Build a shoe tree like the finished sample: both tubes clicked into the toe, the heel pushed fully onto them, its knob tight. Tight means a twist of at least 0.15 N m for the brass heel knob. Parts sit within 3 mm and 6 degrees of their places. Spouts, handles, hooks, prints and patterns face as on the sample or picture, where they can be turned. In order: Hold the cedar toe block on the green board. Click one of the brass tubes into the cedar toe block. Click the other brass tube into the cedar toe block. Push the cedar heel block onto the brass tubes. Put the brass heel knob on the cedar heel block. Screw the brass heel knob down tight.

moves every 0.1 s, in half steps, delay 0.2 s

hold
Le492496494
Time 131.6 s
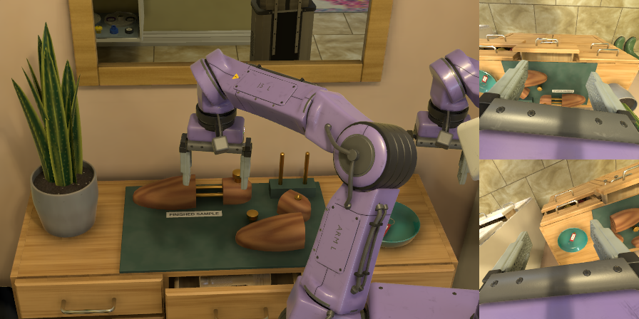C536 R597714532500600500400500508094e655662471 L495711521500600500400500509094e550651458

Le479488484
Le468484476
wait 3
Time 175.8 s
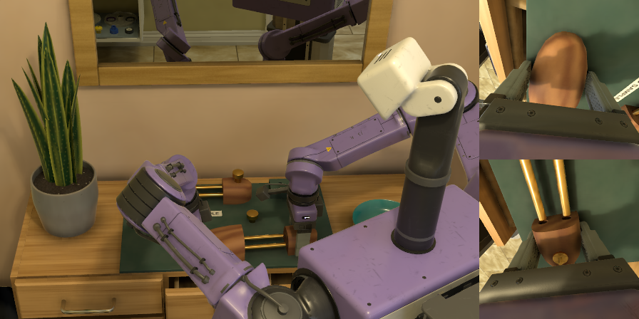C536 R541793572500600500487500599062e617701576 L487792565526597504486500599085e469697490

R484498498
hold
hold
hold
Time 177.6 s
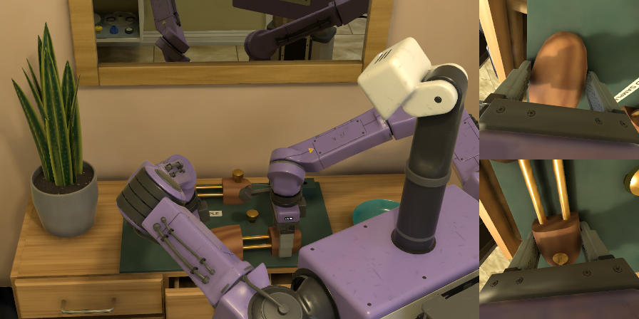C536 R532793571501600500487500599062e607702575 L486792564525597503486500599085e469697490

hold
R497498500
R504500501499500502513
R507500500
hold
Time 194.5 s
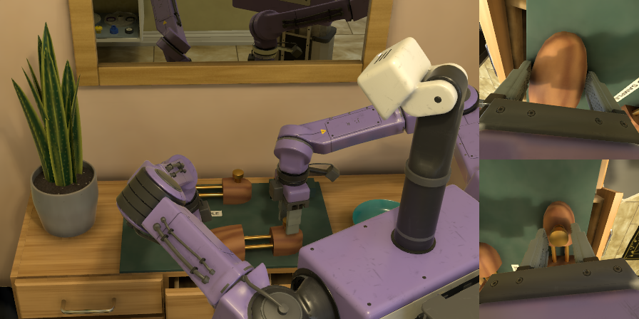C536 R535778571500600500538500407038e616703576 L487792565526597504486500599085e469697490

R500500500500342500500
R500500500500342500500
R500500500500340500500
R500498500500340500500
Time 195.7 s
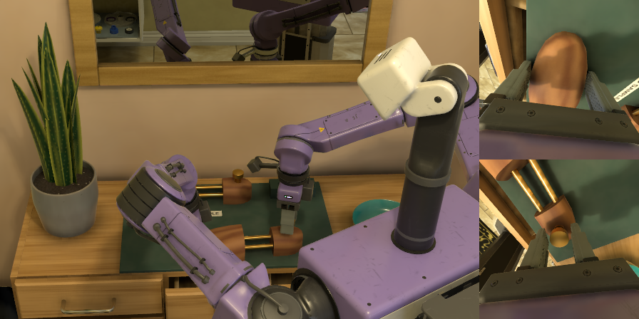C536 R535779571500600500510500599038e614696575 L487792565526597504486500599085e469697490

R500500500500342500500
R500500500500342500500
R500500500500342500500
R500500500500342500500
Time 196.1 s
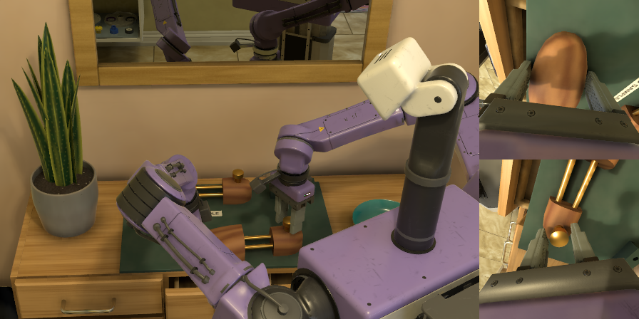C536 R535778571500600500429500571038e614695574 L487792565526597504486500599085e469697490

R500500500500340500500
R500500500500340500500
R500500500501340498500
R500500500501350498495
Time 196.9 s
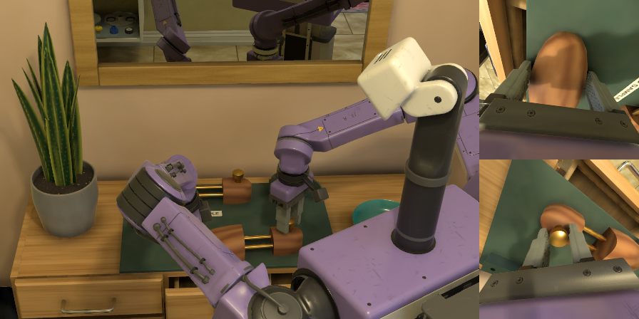C536 R535778571500600500441500420033e613693573 L487792565526597504486500599085e469697490

R500500500500498500500
hold
hold
R500500500500500500495
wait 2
R500500500500550500500
R500500500500598500500
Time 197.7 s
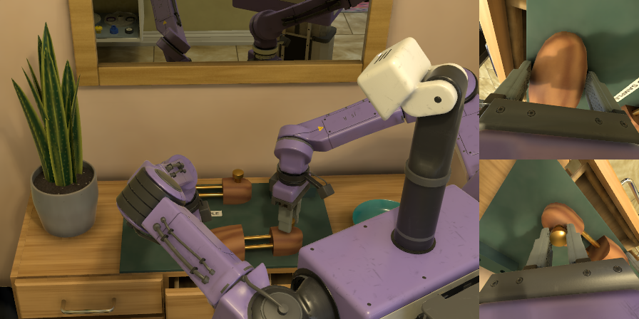C536 R535778571500600500451500413026e613693573 L487792565526597504486500599085e469697490

R500500500500642500500
R500500500500654500500
R500500500500658500500
R500500500499658502500
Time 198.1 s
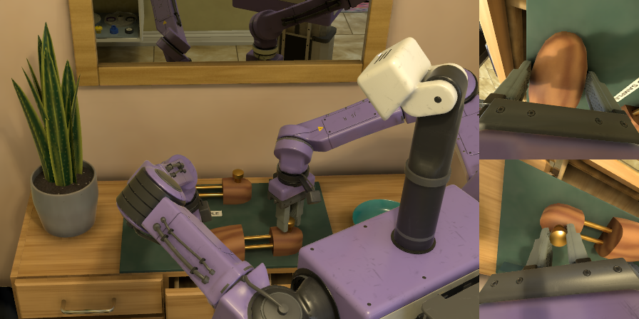C536 R535778571500600500414500448026e613693573 L487792565526597503486500599085e469697490

R500500500500660503500
R500500500502660501500
R498500499500660500500
R498500499500658500500
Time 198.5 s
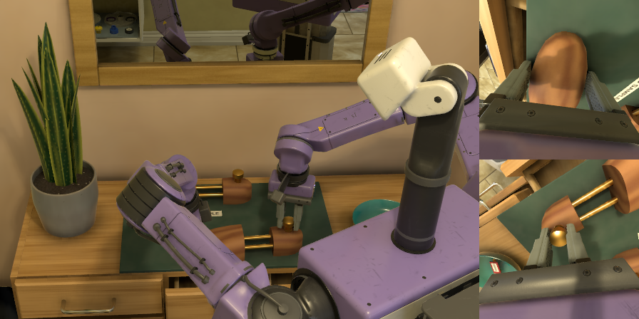C536 R535778571500600500406500533026e614694574 L487792565526597503486500599085e469697490

R498500499502658501500
R500500500502658501500
R500500500502660501500
R500500500500660503500
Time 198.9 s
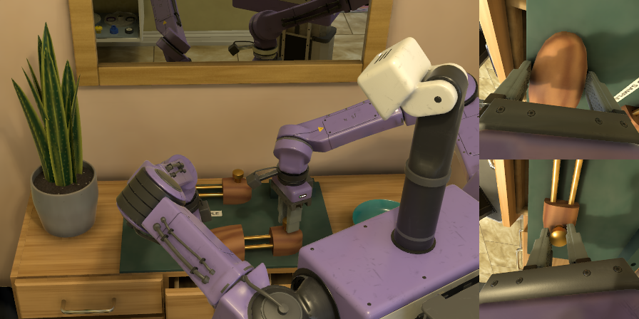C536 R535778571501600500466500594026e614695574 L487792565526597503486500599085e469697490

R500500500502660501500
R500500500502658501500
R500500500500658500500
R500500500500658500500
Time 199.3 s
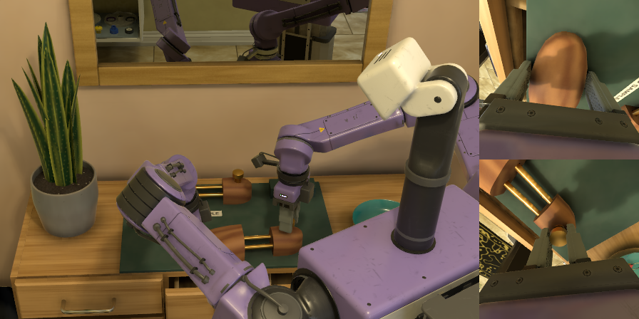C536 R535778571500600500552500585026e615697575 L487792565526597504486500599085e469697490

R500500500500660500500
R500500500500660500500
R500500500500660500500
R500500500500660500500
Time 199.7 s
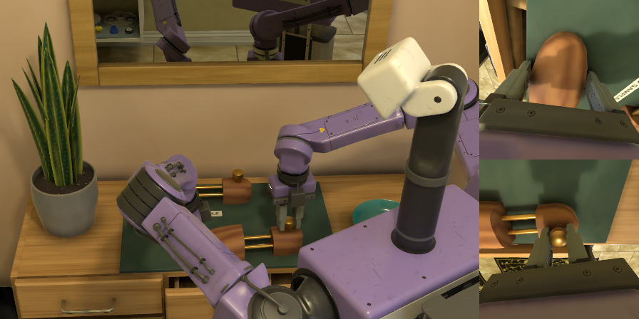C536 R535778571500600500599500514026e615699575 L487792565526597504486500599085e469697490

R500500500500660500500
R500498500500658500500
R500498500500658500500
R500498500500652500500e504524505
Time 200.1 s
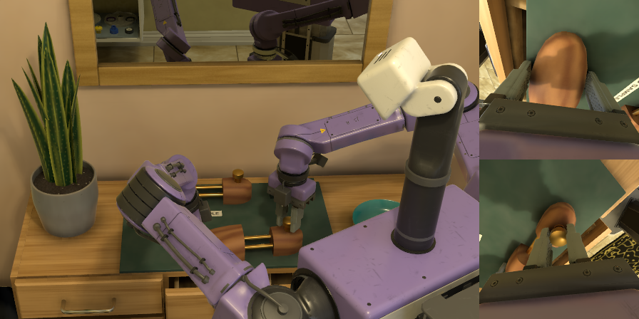C536 R535778571500600500573500432026e616701576 L487792565526597504486500599085e469697490

R500500500500614500500
R500500500500570500512
R501500498500528500500
R501500498500498500500
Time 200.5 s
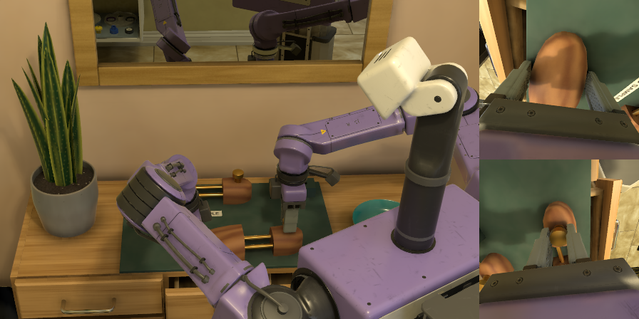C536 R535778571500600500505500400026e616704577 L487792565526597503486500599085e469697490

R501502498500450500500
R500502500500400500500
R498500499500362500500
R498500499500346500500
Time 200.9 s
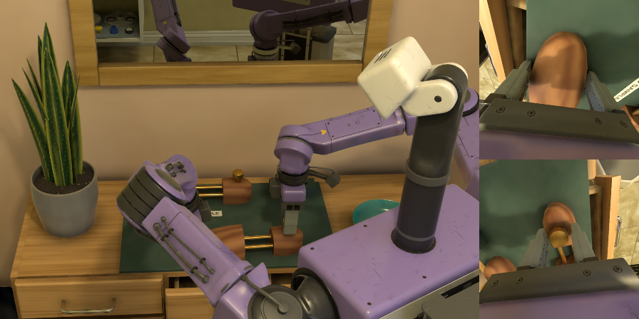C536 R535779571500600500510500401038e617704577 L487792565526597504486500599085e469697490

R500498500500342500500
R500500500500342500500
R500500500500342500500
R500500500500342500500
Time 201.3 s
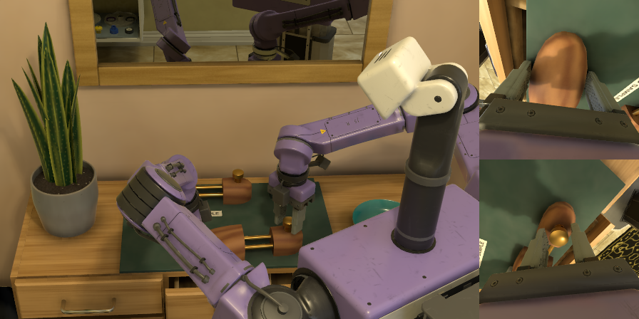C536 R535779571500600500581500441038e616702576 L487792565526597504486500599085e469697490

R500500500500340500500
R502500501501340498500
R500498500500340500500
R500500500500342500500
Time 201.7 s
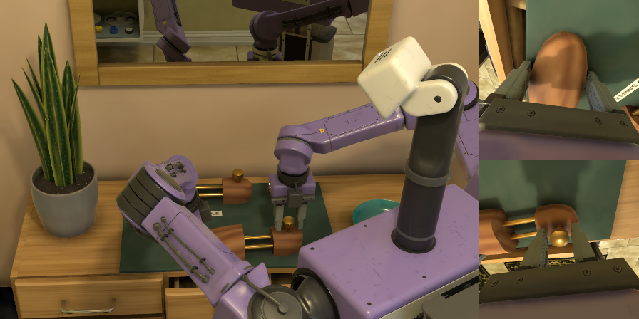C536 R535779571500600500597500525038e615699576 L487792565526597504486500599085e469697490

R500500500500342500500
R500500500500342500500
R500500500500340500500
R500500500500340500500
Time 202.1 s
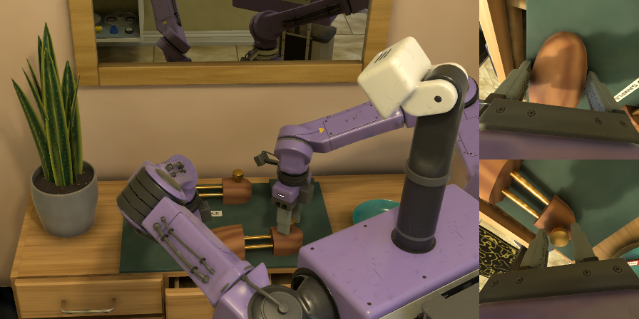C536 R535779571500600500542500591038e615697575 L487792565526597504486500599085e469697490

R500498500500342500500
R500498500500342500500
R500500500500342500500
R500500500500340500500
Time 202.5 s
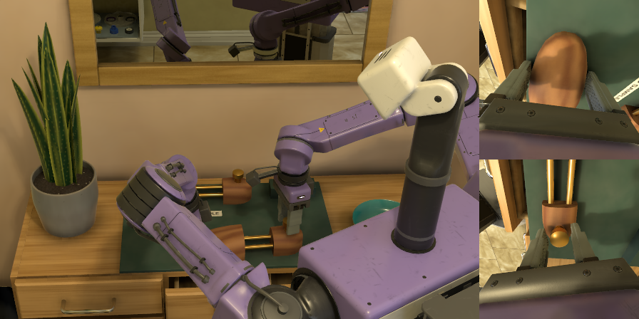C536 R535779571500600500456500590038e614696574 L487792565526597504486500599085e469697490

R500500500500340500500
R500500500501342498500
R500500500501342498500
R500500500501342498500
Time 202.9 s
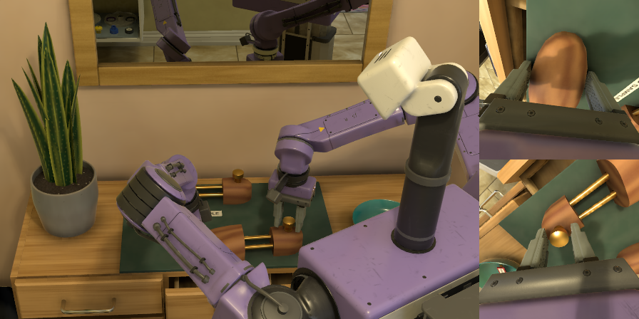C536 R535779571499600500403499522038e614694574 L487792565526597504486500599085e469697490

R500500500498340499500
R500500500498348499495
R500500500498388499500
R500500500500434500495
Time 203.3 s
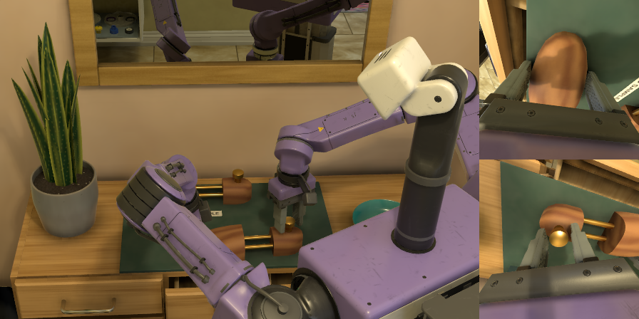C536 R535779571500600500421500439037e613693573 L487792565526597504486500599085e469697490

hold
R500500500500492500495
R500498500500498500500
hold
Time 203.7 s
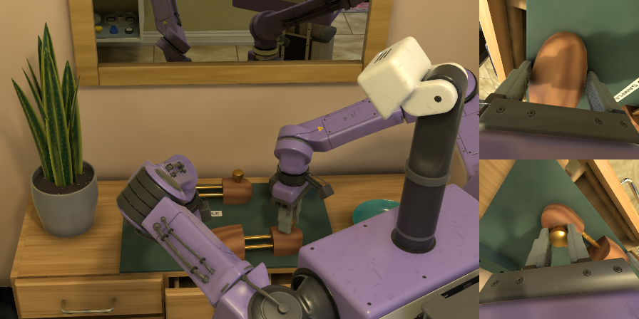C536 R535779571500600500451500413027e613693573 L487792565526597503486500599085e469697490

hold
R500500500500500500495
R500500500500526500500
R500500500500574500500
R500500500500620500500
R500498500500648500500
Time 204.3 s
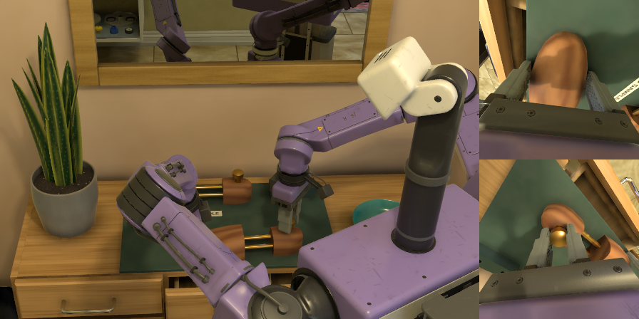C536 R535779571500600500446500416026e613693573 L487792565526597503486500599085e469697490

R500498500500656500500
R500498500500658500500
R500500500500658500500
R500500500502658501500
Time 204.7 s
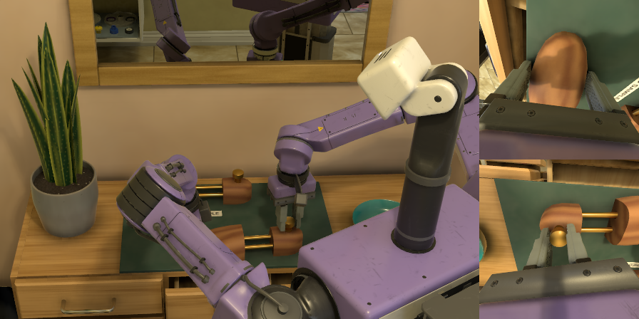C536 R535779571500600500402500479026e613694574 L487792565526597503486500599085e469697490

R498500499502660501500
R498498499502660501500
R498498499500660500500
R500498500500660500500
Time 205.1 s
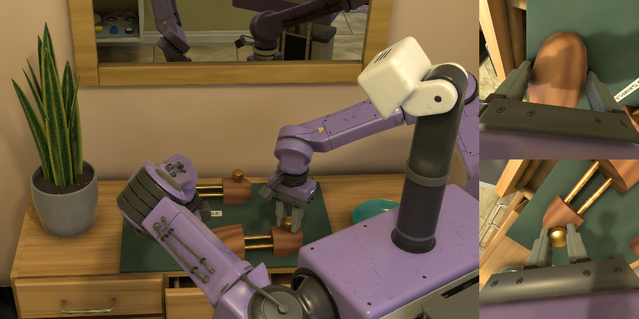C536 R535779571500600500422500562026e614695574 L487792565526597504486500599085e469697490

R500500500500658500500
R500500500502660501500
R500500500502660501500
R500498500502660501500
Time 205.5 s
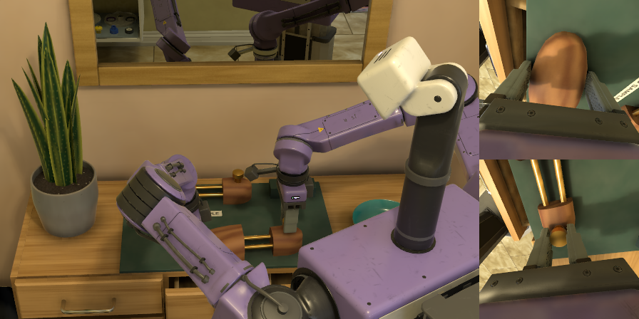C536 R535779571500600500499500600026e614696574 L487792565526597503486500599085e469697490

R500498500500658503500
R500498500500658503500
R498498499499660502500
R498498499500660500500
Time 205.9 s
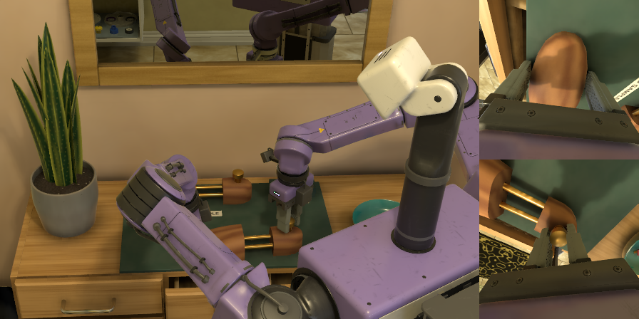C536 R535779571500600500577500564026e614697575 L487792565526597503486500599085e469697490

R498498499500660500500
R500500500500658500500
R500500500502658501500
R500498500500660500500
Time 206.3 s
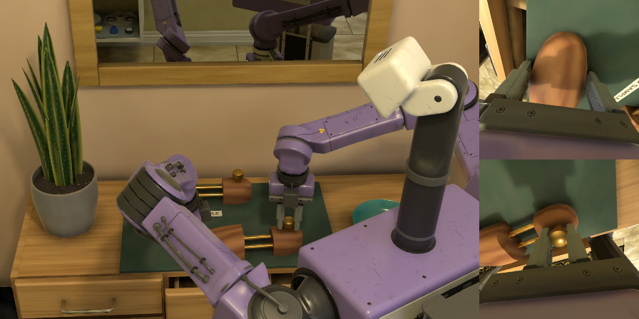C536 R535779571500600500598500481026e615699575 L487792565526597503486500599085e469697490

R500498500500660500500
R500498500500660500500
R500498500500634500500
R501500498500592500500
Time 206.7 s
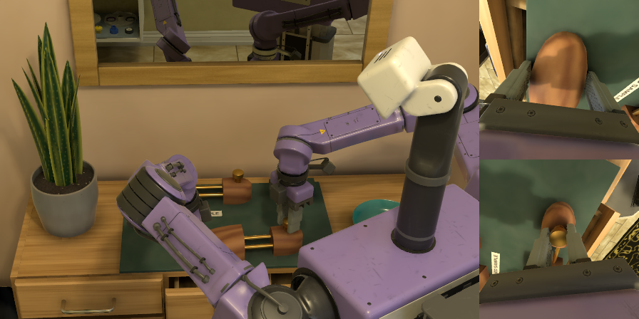C536 R535779571500600500547500412026e616702576 L487792565526597503486500599085e469697490

R501500498500546500512
R501500498500516500500
R500500500500474500500
R500502500500424500500
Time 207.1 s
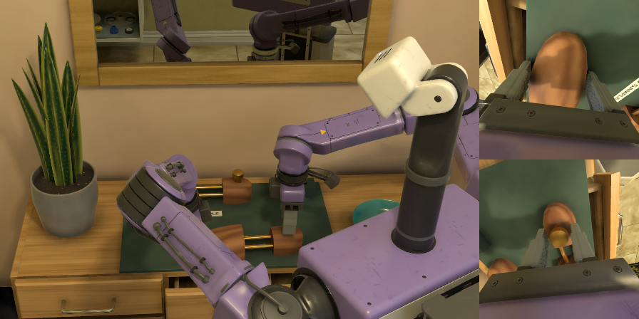C536 R535779571500600500498500400038e616704577 L487792565526597503486500599085e469697490

R500500500500378500500
R500500500500352500500
R500500500500344500500
R500500500500342500500
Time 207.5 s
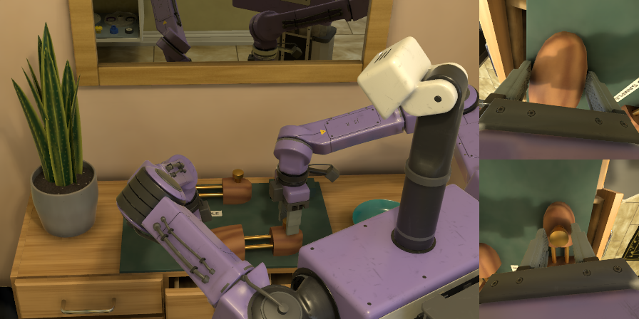C536 R535779571500600500538500408038e616703576 L487792565526597504486500599085e469697490

R500500500500342500500
R500500500500342500500
R500500500500342500500
R500498500500340500500
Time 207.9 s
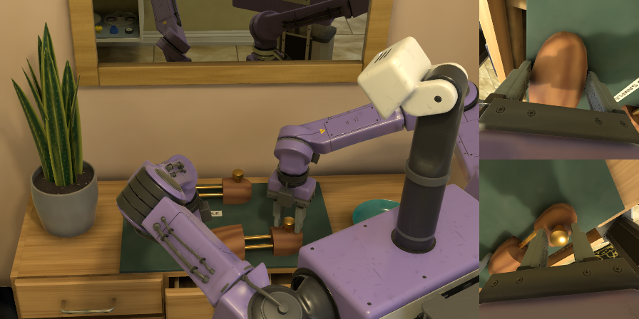C536 R535779571500600500596500470038e615700576 L487792565526597504486500599085e469697490

R500500500500340500500
R500500500500340500500
R500500500500342500500
R500500500500342500500
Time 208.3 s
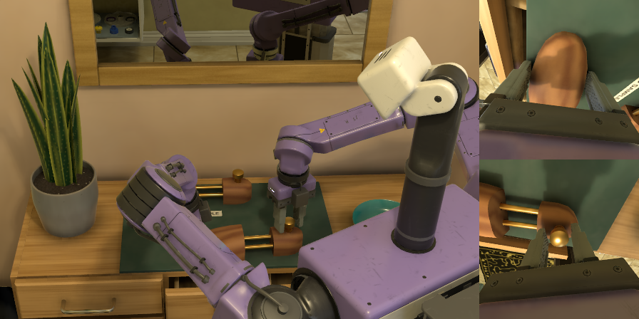C536 R535779571500600500583500556038e615698575 L487792565526597503486500599085e469697490

R500500500500342500500
R500500500500342500500
R500498500500342500500
R500500500500340500500
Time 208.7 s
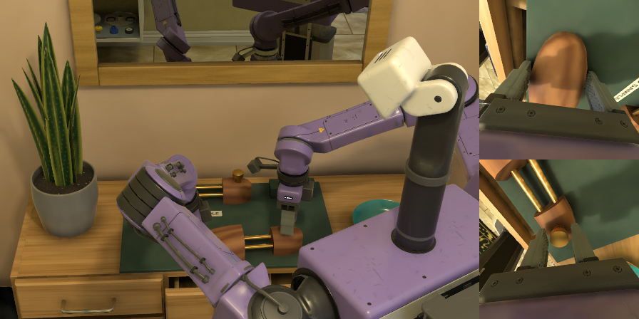C536 R535779571500600500510500600038e614696575 L487792565526597504486500599085e469697490

R500500500500340500500
R500500500500340500500
R500500500500342500500
R500500500501342498500
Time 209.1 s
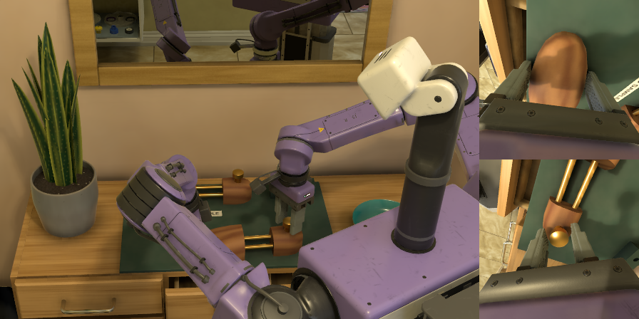C536 R535779571500600500429500570038e614695574 L487792565526597504486500599085e469697490

R500500500501342498500
R500498500501340498500
R500498500500340500500
R500500500498340499500
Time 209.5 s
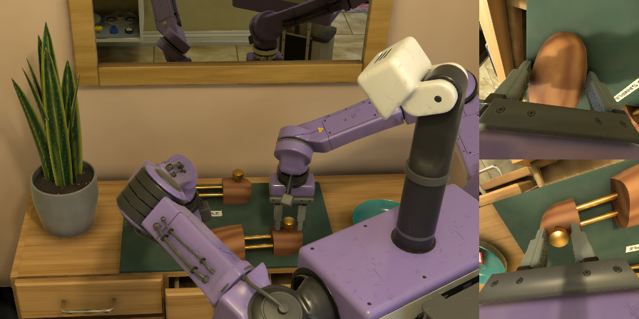C536 R535779571500600501401500490038e613694574 L487792565526597504486500599085e469697490

R500500500498366499495
R500500500500412500500
R500500500500456500495
hold
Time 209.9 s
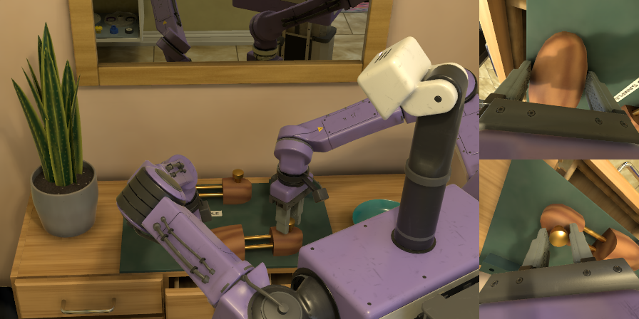C536 R535779571500600500441500419033e613693573 L487792565526597503486500599085e469697490

R500500500500496500495
hold
R500500500500500500495
hold
